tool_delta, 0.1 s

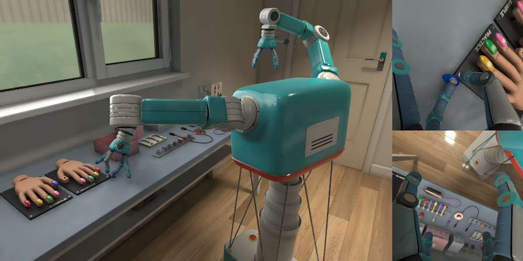R 329 188 1310, 0 100 0, -82 0 -57, 126, tips 0 -73 123, 72 0 123, 0 72 123, -72 0 123. L -325 534 899, -34 82 -46, -48 -58 -66, 15, tips 0 14 123, 96 0 109, 0 -14 123, -92 0 112. Base. Camera 560, 0 37 93, 100 0 0

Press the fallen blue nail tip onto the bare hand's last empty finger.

R500500500 L500502499500500500499t500500499i500500500m500500500r496500496
